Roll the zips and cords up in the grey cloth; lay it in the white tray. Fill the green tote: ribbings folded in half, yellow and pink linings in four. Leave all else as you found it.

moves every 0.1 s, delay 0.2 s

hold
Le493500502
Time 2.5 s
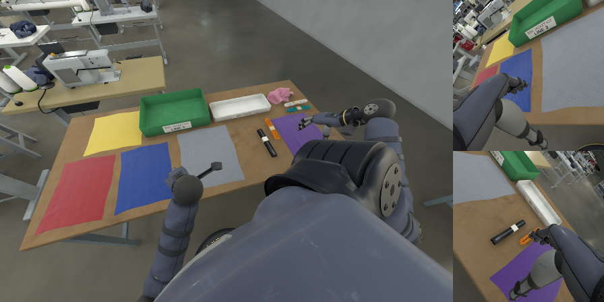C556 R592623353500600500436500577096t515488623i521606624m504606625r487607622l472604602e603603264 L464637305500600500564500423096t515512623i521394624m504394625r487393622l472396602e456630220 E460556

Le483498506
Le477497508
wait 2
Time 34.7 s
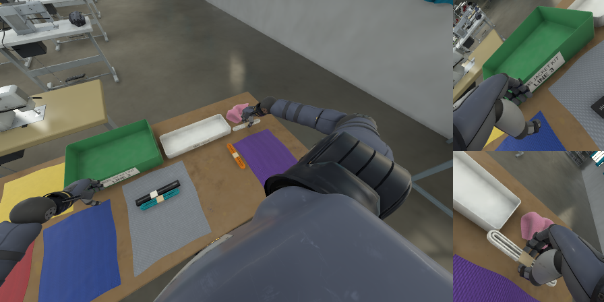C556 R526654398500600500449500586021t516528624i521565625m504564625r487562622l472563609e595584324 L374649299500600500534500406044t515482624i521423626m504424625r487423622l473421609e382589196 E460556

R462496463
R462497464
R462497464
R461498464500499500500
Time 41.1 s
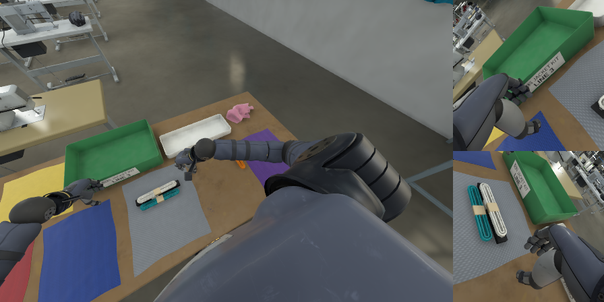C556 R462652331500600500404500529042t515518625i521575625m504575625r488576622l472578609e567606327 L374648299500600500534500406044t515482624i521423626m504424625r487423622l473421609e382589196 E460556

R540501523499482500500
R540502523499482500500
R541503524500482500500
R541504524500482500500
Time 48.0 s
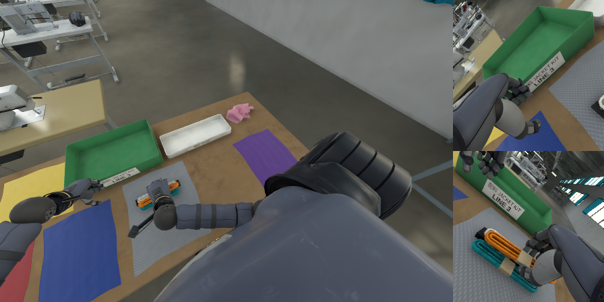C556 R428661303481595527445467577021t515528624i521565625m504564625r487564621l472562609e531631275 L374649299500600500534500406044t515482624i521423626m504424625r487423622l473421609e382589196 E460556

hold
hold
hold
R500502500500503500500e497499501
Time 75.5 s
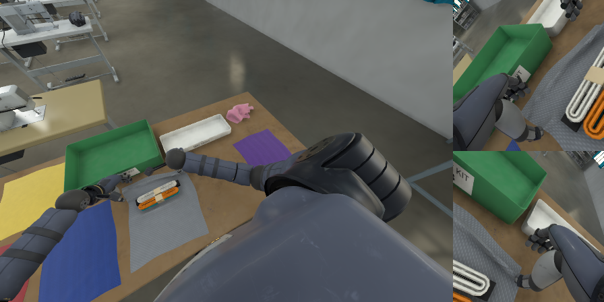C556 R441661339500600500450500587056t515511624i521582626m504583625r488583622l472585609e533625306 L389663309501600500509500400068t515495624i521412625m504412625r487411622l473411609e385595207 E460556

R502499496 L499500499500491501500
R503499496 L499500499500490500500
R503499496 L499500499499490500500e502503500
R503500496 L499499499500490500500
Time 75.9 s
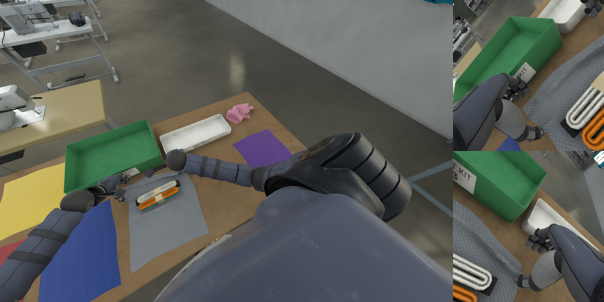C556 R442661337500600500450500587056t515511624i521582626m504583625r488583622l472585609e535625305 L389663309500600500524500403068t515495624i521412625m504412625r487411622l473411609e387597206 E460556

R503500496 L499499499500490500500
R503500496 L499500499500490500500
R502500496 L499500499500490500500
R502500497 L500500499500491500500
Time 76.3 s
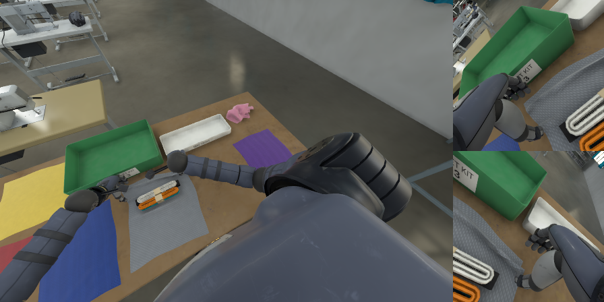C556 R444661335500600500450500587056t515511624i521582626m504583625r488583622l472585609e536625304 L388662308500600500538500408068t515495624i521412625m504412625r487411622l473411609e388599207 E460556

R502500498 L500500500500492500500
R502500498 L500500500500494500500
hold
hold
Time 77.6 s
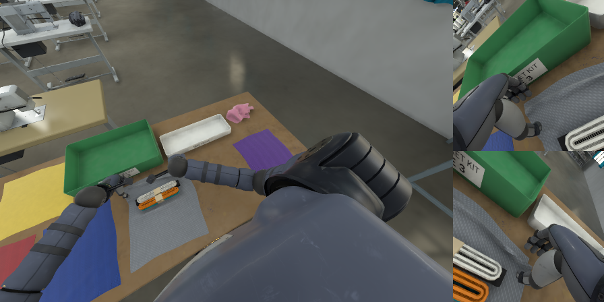C556 R443666334500600500451500587039t515520624i521574625m504575625r488575622l472577609e536626302 L387666311500600500549500413051t515487624i521420625m504421625r487420622l473418610e392603210 E460556

R500508500t500499500i500501500m500499500 L500508500t500499500i500500501l500501500
R500506500i500503501m500501501 L500505500
L500502500
hold
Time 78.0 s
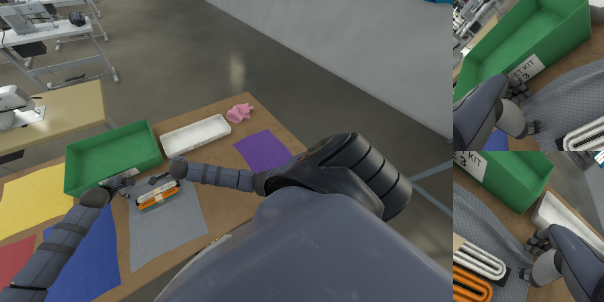C556 R443670333500600500450500587036t515523624i521573625m504573625r488575622l472577609e536627301 L387669312500600500549500413048t515484624i521421626m504422625r487421622l472419609e393604211 E460556

hold
R500500500 L500500500
R500503500 L500502500i500500499
R500505500 L500504500
R500505500
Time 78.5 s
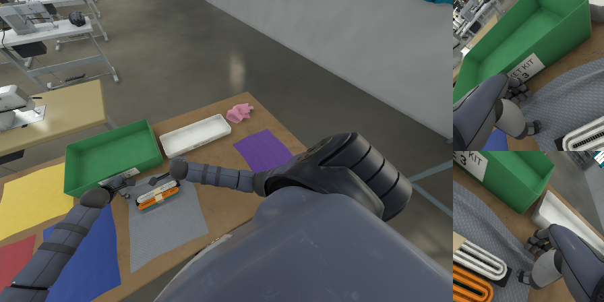C556 R443671333500600500450500587040t515520624i521574626m504574625r488575622l472577609e536627301 L387670312500600500549500413048t515484624i521422625m504422625r487421622l473419609e393604211 E460556

R500505500
L500501500
Ri500499500r500498500l500497500 L500502501t500498500i500502500m500502500r500502500l500502500
R501504499t500504500i500497500m500499500r500494500l500493500 L500503500t500494500r500506500l500506500
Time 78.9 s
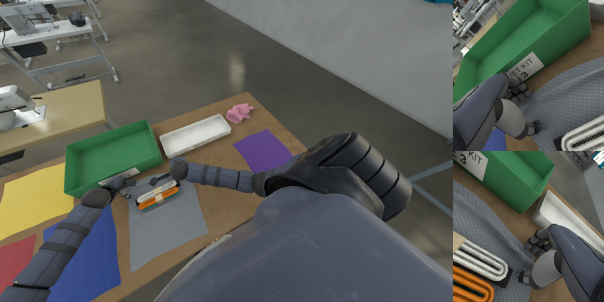C556 R442671334499600500451499587040t515519624i521574625m504574625r488575622l472577609e535627301 L386671312500600501549500413048t515484624i521421625m504422625r487421622l473419609e393604212 E460556

Rt501510499i500495499m500497499r500494500 L501504499499500500500t501488499i500506500m500503500
Rt501517497i500491498m500495499 L501504497t502479496i500510499m500505499r500505500
Rt502523494i500488497m500493498r500497500l500498500 L501503497t502474494i499514498m500508499r500503500l500503500
Ri500490498m500494499r500497500l500498500 L501503497i499512498m500508499r500505500l500505500
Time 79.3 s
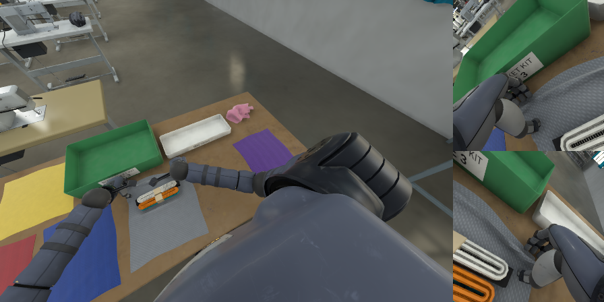C556 R442671334499600500450500587029t515526623i521569625m504572625r488569622l472571609e535627301 L387671312500600500549500413033t516474623i521426625m504425625r487426622l473425609e393604212 E460556

Rt501510497i500493499m500495499r500496500l500496500 L501503497t500493499i500507499m500506500r500506500l500506500
R501502499t500501500m500496500r500496500l500495500 L501502497t498518505i501494502m500499502r500501500l500501500
Rt499497502i500499501r500496500l500495500 L502502496t498518506i501494503m500499502r500501500l500501500
R501503499t499496503m500498501r500496500 Li500494502r500499500l500499500
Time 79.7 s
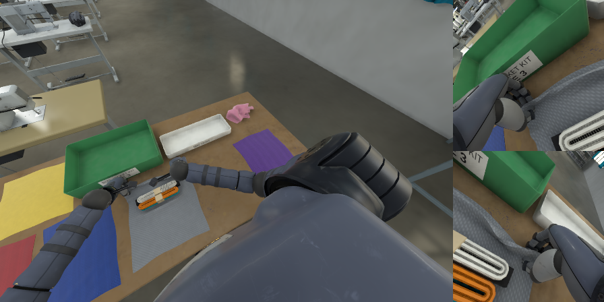C556 R443671333499600500450500587004t517543619i521559623m504565623r488565622l472567609e536627301 L387671311500600500549500413011t516460621i521437624m504433624r487432622l472430609e393605210 E460556

Rt499496502i500501501l500497500 L501504497t500503501i500500501m500502501r500502500l500502500
Rt500497502m500498501r500497500l500497500 L501504497t500496500i500502500m500501500r500506500l500506500
R501505499i500500501r500497500 L501504496t501491498i500505499m500502499
R501505499 L502504496t501486497i500509498m500503499r500505500l500505500
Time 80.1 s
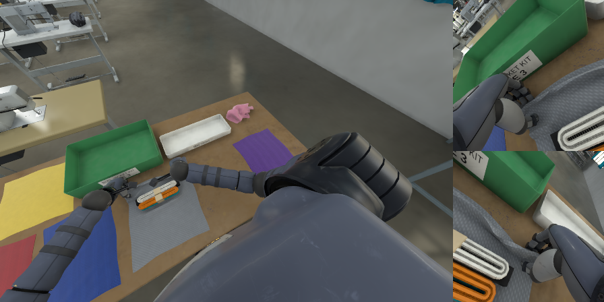C556 R442671334499600500450499587007t516539622i521558623m504563624r488560622l472562609e536627301 L388671310500600501549501413023t515470624i521432626m504433625r487434622l472433609e393605210 E460556

Rt500502500i500499501m500498501r500498500l500498500 L502504496t502484495i500511497m500505499r500503500
Rt500504499i500498500m500497500r500498500 L501503496t502483494i499511497m500506499l500502500
Rl500498500 Lt501489496i499508498r500502500l500502500
R500500500500500500500r500498500l500498500 L499500501500500500500t500494498m500503500r500502500l500503500
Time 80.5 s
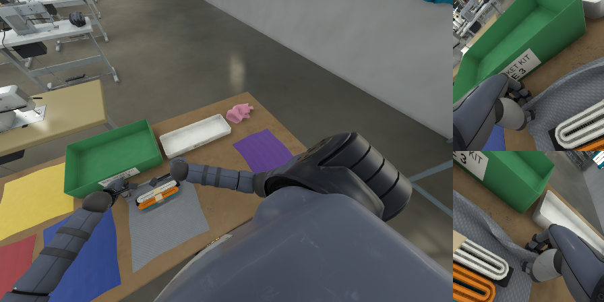C556 R442671334499600501450499587004t516540622i521557624m504562624r488558622l472560609e536627301 L388671309500600500549500413000t517455620i521441623m504438624r487438622l472436609e393605209 E460556

R500500500t500501500i500499500m500498500 L499500502t501494498r500503500l500503500
Lt501493497i500507498m500502500r500503500l500503500
Rt500501500r500499500l501499500 Lt501492497m500502500
Rt500502500i500498500m500499500r500499500l501499500 Lr500502500
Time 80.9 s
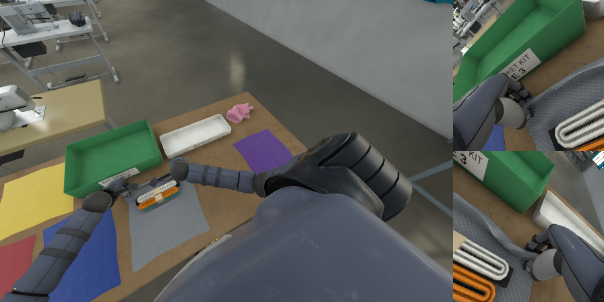C556 R442671334499600501450499587001t516542622i521556624m504559624r488556622l472558609e536627301 L389671309500600500549500413000t516455620i520441624m504441624r487442622l472440609e393605209 E460556

Rt500500501i500499500 Lt500495499i500506499l500501500
Rt500497501i500500501r500499500l500499500 Lt500499500i500504499m500499500l500501500
Rt500499500i500499500r500498500l500498500 Lt500498500i500505499m501500500r500501500l500502500
R500499500499500499500t500506498i500496499m500498500 L500500500t500494498i500507498m500502500r500502500
R500498500t501511496i500494498m500497499 L500499500t501493497
Rm500497499 L500498500t501492497
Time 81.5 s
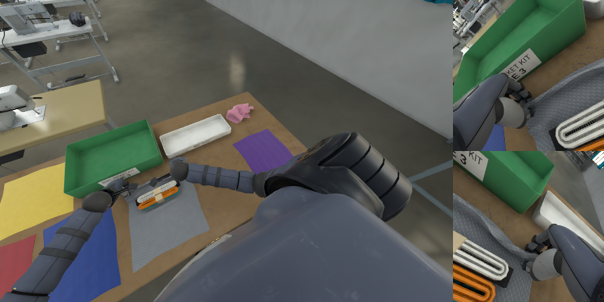C556 R443671334499600500450500587001t516541622i521555624m504558624r488554622l473556609e536627301 L388671309500600500549500413000t516455622i521442625m504441624r487444622l472442609e393605209 E460556

R499498501i499494498r500499500l500499500 Li499508498l500501500
Rt501509497m500498500 Lm500502499r500501500
R500499500i499493498 Lt501492497
Rr500499500 Lt501491496i500508497r500501500l500501500
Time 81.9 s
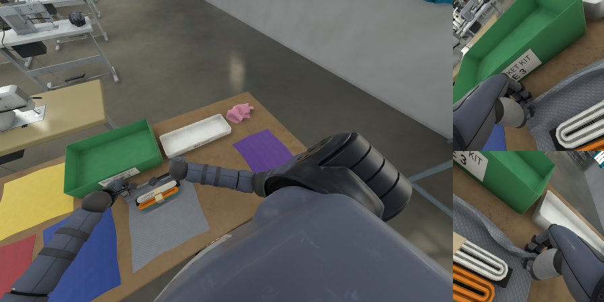C556 R442670334500600500450500587000t515543622i521555625m504555623r488553622l473555609e535627301 L389670309500600500549500413000t516455622i521442625m504443624r487445622l472443609e393605209 E460556

Rt502510496i500492497m500498499l500499500
Rr500499500
Ri500492497r500499500 Lt501491497
Rt501510496l500499500
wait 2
R501499500 L501498499i499509497m500502500r500501500
R501497499 L501497499
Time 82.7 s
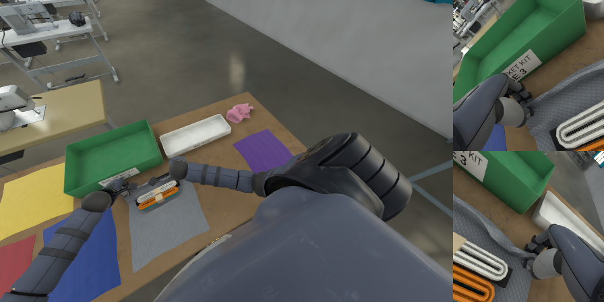C556 R442670334500600500450500587000t516543622i521555625m504554623r488551622l472553609e535627301 L388670309500600500549500413000t516454622i521442625m504443624r487446622l472444609e393605209 E460556

R501495499 L501495499
R501494498 L501493499t501491496m501503499l501501500
R501493498 L501492498
R501492498 L501492498
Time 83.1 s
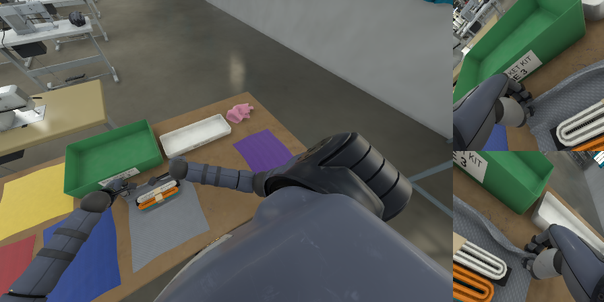C556 R443668333500600500451500587000t516543622i521555625m504554623r488551622l472553609e536627301 L389668308500600500549500413000t516455622i521442625m504444624r487447622l472444609e393604208 E460556

R501492498 L501492498
R501493498 L501493498
R501494499 L501495498
R501496499 L501496499
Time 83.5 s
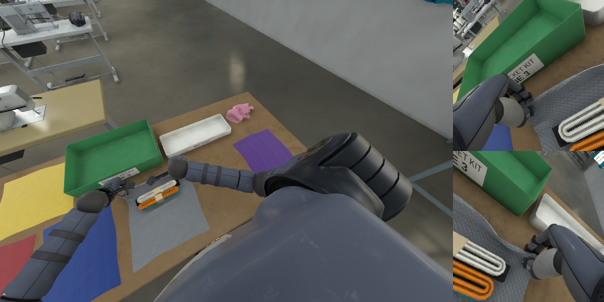C556 R443665332500600500450500587000t516543622i521555625m504554623r488551622l472553609e536627301 L389665308500600500549500413000t516455622i521442625m504444624r487447622l473445609e392603207 E460556

hold
R500499500
hold
hold
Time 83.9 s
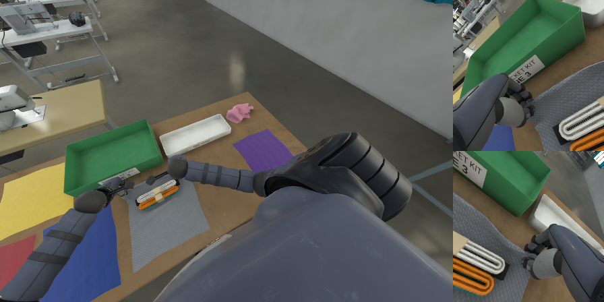C556 R443664332500600500450500587000t516543622i521555625m504554623r488551622l472553609e536627301 L389664307500600500549500413000t516455622i521442625m504444624r487447622l473445609e391603206 E460556

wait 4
R501499498501500501500 L501498498501500501500
R502498497503500501500 L502496496503500502500
R503497495505500502500 L504495493504500502500
R504496494506500503500 L505494490505500503500
R505497494506500504500 L506494489507500504500
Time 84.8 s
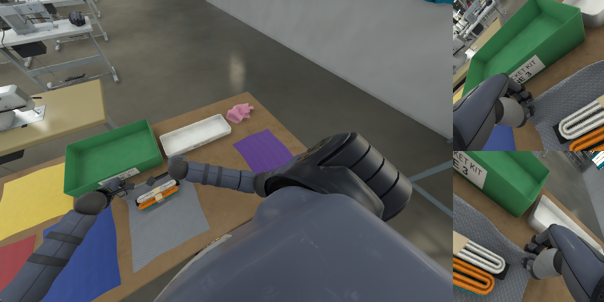C556 R444663331498600503450497587000t516543622i521555625m504554623r488551622l472553609e537627300 L390663306498600503549504413000t516455622i521442625m504444624r487447622l473445609e392603203 E460556

R504497493507500504500 L506495490507500504500
R504498493507501504500 L506497490507500504500
R505498493507501504500 L506499490507500504500
R505500493507500504500 L506500490507500504500
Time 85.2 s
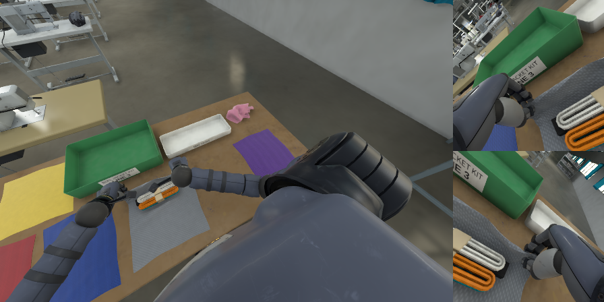C556 R445662329493599513451485586000t516543622i521555625m504554623r488551622l472553609e542628297 L392661303493599512549514414000t516455622i521442625m504444624r487447622l473445609e393605195 E460556

R504499493507500504500 L506500490507500504500
R504500493507500504500 L506501490507500504500e506503484
R504500492507500504500 L506501490507500504500
R505500492507500504500 L505501491507500504500
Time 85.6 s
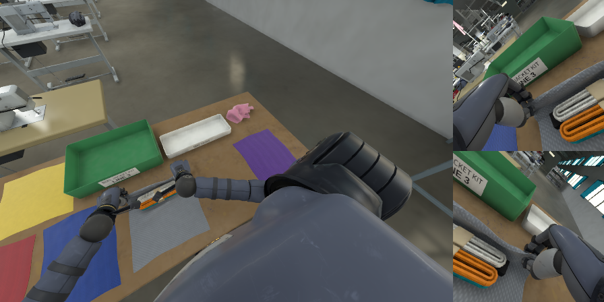C556 R447661326486596524453472584000t515543622i521555625m504554623r488551622l472553609e546629293 L395661298486596524547528416000t516455622i521442625m504444624r487447622l473445609e396606188 E460556

R505500492507500504500 L506501491507500503500
R505501493507500504500e509500497 L506502491507500503500
R504502492506500504500 L505503490507500504500
R504503492507500504500 L505503491507500504500
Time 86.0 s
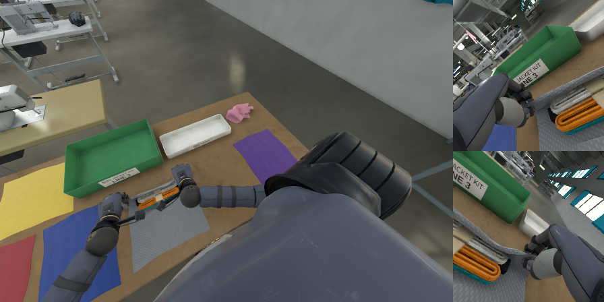C556 R448661324482593533455462581000t515543622i521555625m504554623r488551622l472553609e551629291 L397661295482593533546537419000t516455622i521442625m504444624r487447622l473445609e400609181 E460556

R504504492507500503500 L505504491506500504500
R505505493506500503500 L505505492506500504500
R504504494505500503500 L504505493505500503500
R503503495504500502500 L504504495504500502500
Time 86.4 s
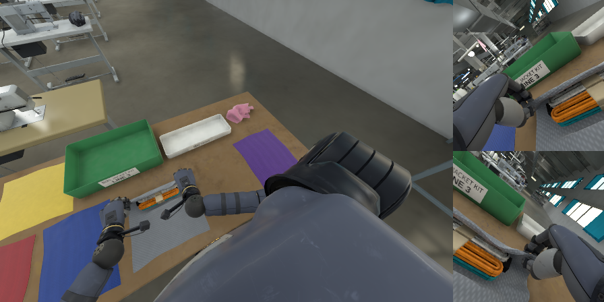C556 R450662321477588542457452577000t515543622i521555625m504554623r488551622l472553609e554629288 L398662291477588541543547423000t516455622i521442625m504444624r487447622l473445609e406611175 E460556

R502503497503500502500 L502503496503500502500
hold
hold
hold
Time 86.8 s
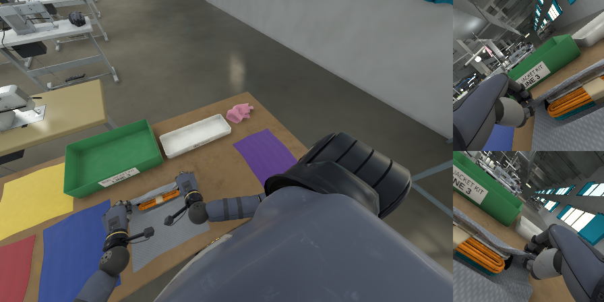C556 R451664319474585546459447574000t515543622i521555625m504554623r488551622l472553609e555629287 L400663289474585546541553426000t516455622i521442625m504444624r487447622l473445609e410613172 E460556

R500500499 L501500499
R501501497 L502500497
R502502495501500501500 L503501494501500500500
R503503495502500501500 L504502493501500501500
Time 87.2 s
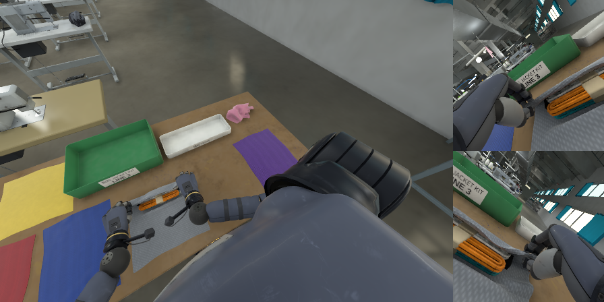C556 R451664318474585546459447574000t515543622i521555625m504554623r488551622l472553609e555629286 L400663289474585546541553426000t516455622i521442625m504444624r487447622l473445609e410613172 E460556

R503503496 L504503493501500501500
R502503497501500501500 L504503493502500501500
R502502498502500501500 L504504493502500501500
R502502498 L503503495502500501500e504500496
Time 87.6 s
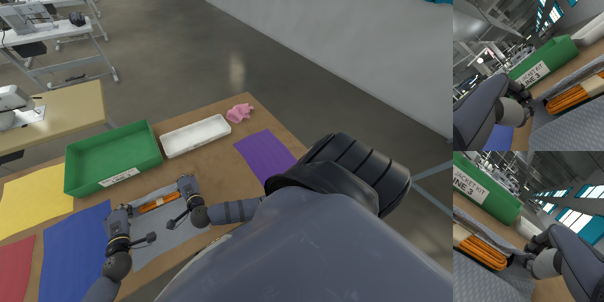C556 R452665317472583549460444572000t515543622i521555625m504554623r488551622l472553609e556630285 L402665286473583548541555427000t516455622i521442625m504444624r487447622l473445609e412613169 E460556

R501501498501500500500 L502502496e502499498
R500501499 L501502497501500501500e502500498
hold
hold
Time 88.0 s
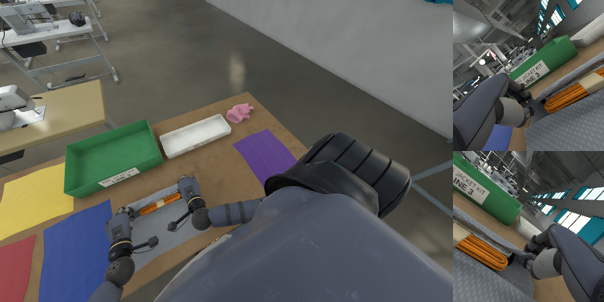C556 R452666316472582550460443572000t515543622i521555625m504554623r488551622l472553609e556630285 L402666284472582550540557428000t516455622i521442625m504444624r487447622l473445609e414613167 E460556

hold
Rt501507497i499494497m501500500r500501500l500502500 Lt501493497i500508497m500501499r500499500l499499500
R500499500t500498500i499501499m500505501r500507500l499507500 L500499500t500503500i500501499m500496500r500493500l499493500
R500498500t500487502i500509500m500511502r500509500l500512500 L500498500t499515502i500494500m500491501r500490500l498489500
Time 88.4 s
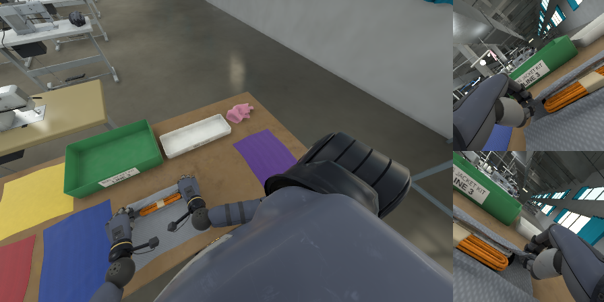C556 R452666316472582550460443572000t515544622i521556625m504554623r488552622l472554609e556630285 L402666284472582550540557428000t516455622i521442625m504444624r487446622l472445609e414613167 E460556

R501498500t500483503i500511501m500512502r500514500l500513500 L501497499t499519502i500491500m500490501r500492499l501490500
R502497498t500484502i500511501m500509501r500511500l501510500 L502497498t499517502i500490501r500491500l500492500
R503496496t500492501i500505501l500506500 L502496496t500508501i500495500l501495500
R503494494499500499500l500503500 L503494494498499499500
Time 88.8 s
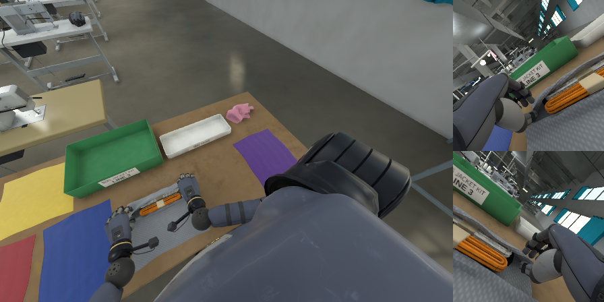C556 R453665316472582550460443572022t515529624i521566625m504566625r488565622l472567609e557629285 L403665284472582550540557428022t515471624i521434625m504434625r487437621l472434609e414613167 E460556

R504491493497500498500r500501500 L504491493497499498500r500498500
R504487493494500497500 L504487493495500496500l500499500
R504484494492500496500 L503484494492500496500
R501483497491500495500 L501482498490500495500
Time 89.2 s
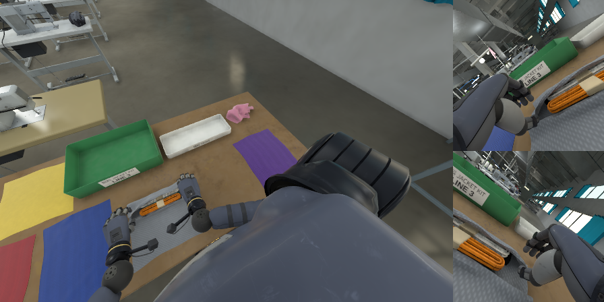C556 R454661313474585546458448574026t515526624i521567626m504567625r488568622l472570609e558629283 L404661281474585546542553426026t515474624i521433625m504433625r487432622l472431609e411610165 E460556

R499483501489500494500 L500483501488500493500
R497485504488500493500e487501507 L498485504488500493500
R497487505488500493500 L498488505488501493500
R497490505489500494500 L497491505489500493500
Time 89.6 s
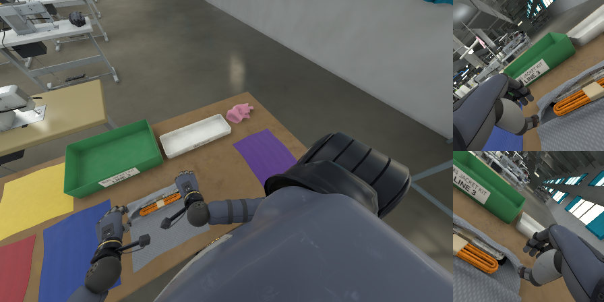C556 R455655312482593532454464581026t515526624i521567626m504567625r488568622l472570609e555630284 L405654280482593532546537419026t515474624i521433625m504433625r487432622l472430609e402604168 E460556

R498493503491500495500 L499494503491500495500
R499496502 L500496502495500497500
R500499501499500499500
hold
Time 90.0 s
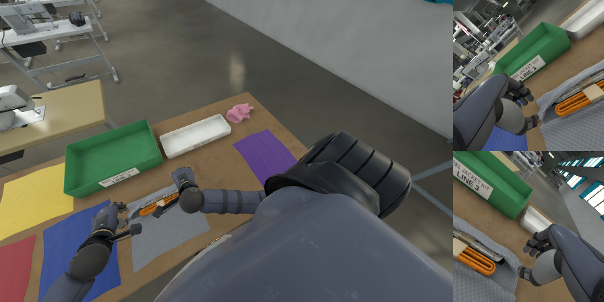C556 R454652313489597520452477585026t515526624i521567626m504567625r488568622l472570609e550630286 L404652281489597520548523415026t515474624i521433625m504433625r487432622l472430609e397602174 E460556

hold
hold
Lt515495500i500488502m499495502r500499500
Lt539477493i502464498m499481504r499488502l499496500
Lt550457478i504443487m499449500r498467501l495484499
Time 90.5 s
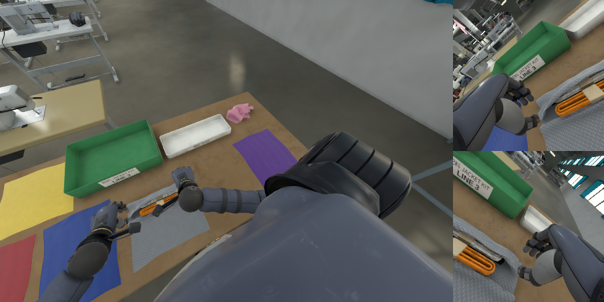C556 R454652313489597520452477585026t515526624i521567626m504567625r488568622l472570609e550630286 L404652281489597520548522415026t515474624i521432625m504433625r487432622l472430609e397602174 E460556

Lt537443462i505442475m500424479r496440488l490461488
Lt504440455i504460476m501436474r496442480l490455480
Lt491460468i502479483r498462481l493466479
Lt492483486i500494495m501493494l498485488
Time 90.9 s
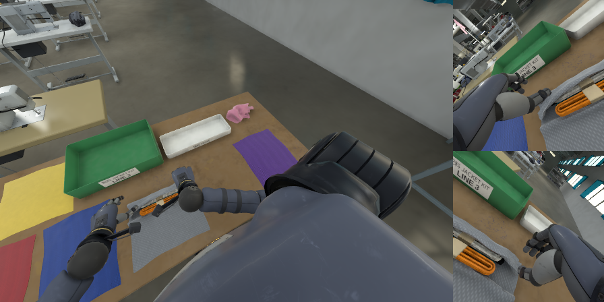C556 R454652313489597520452477585026t515526624i521567626m504567625r488568622l472570609e550630286 L404652281489597520548522415039t570417590i526366606m504359614r484376614l463395601e397602174 E460556

Lt496497498i499508506m500505504r500493493l499494494
Lt501502501i498531514m500523514r500505503l500501500
Lt501503503i497549509m500545513r502530511l502517509
Lt503505504i498546499m501554502r503551508l506538511
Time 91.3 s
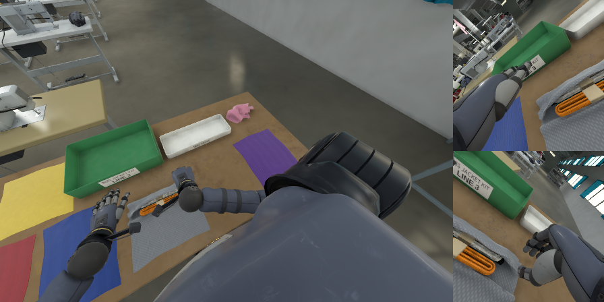C556 R454652313489597520452477585026t515526624i521567626m504567625r488568622l472570609e550630286 L404652281489597520548523415025t560399576i526364605m504354609r483360602l461379587e397602174 E460556

Lt504504503i499531491m501542493r503550498l506542502
Lt503503502m500521492r502530493l505532494
Lm500508496l502517493
Lr500505498l501508497
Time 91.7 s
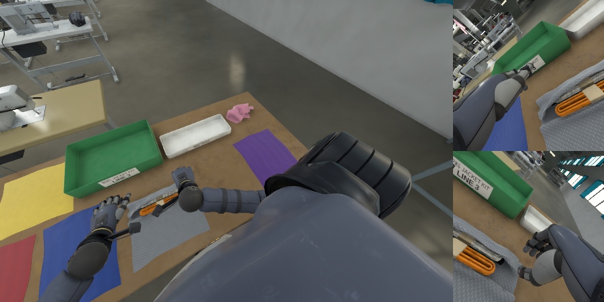C556 R454652313489597520452477585026t515526624i521567626m504567625r488568622l472570609e550630286 L404652281489597520548523415000t563403579i523417606m505412614r486414609l467420596e397602174 E460556

Ri500501500 Lm500501499
Rt515506500i501513501m500505502r500501500 Lr500502499
Rt539523492i502537497m500524504r499512502l499504500
Rt550543477i504559484m500556498r497542499l494520498
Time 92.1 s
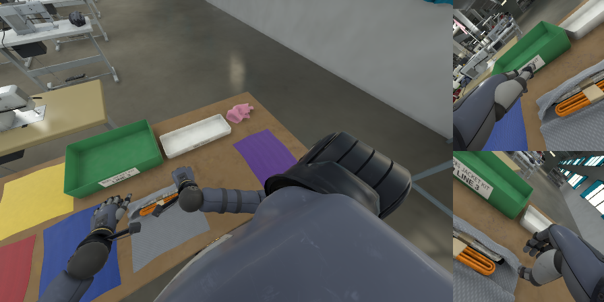C556 R454652313489597520452477585027t515526624i521568626m504567625r488568622l472570609e550630286 L404652281489597520548523415000t564404580i523419604m505416611r487422606l468431591e397602174 E460556

Rt537557462i504557476m500568485r496558490l490537490
Rt505559455i503540476m500555479r496562474l490544480
Rt490540469i502518485m500529482
Rt490518485i501504496m500514488r499514489l499511491
